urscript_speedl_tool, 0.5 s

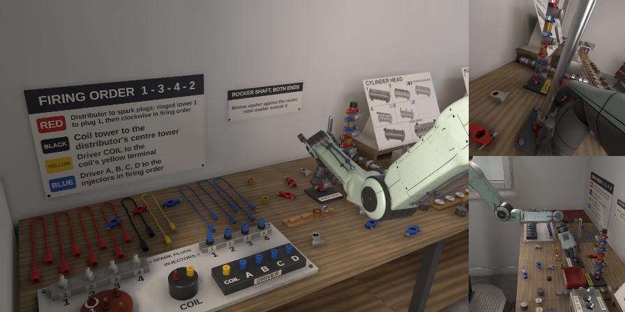R 336 653 1218, -15 94 32, 90 0 43, 23, tips 23 27 129, 22 85 130, 8 53 84, -13 49 76. Base. Camera 1501, 1 41 91, 100 -2 0

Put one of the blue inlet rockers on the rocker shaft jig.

speedl(in_tool([-0.031, -0.002, -0.073, 0.00, 0.00, -0.02]), a=5)
rq_move(207)
set_thumb([0.000, 0.000, 0.000])
set_index([0.000, 0.000, 0.000])
set_middle([0.000, -0.002, 0.006])
set_ring([0.000, -0.001, 0.003])
set_base([0.000, 0.000, 0.000])
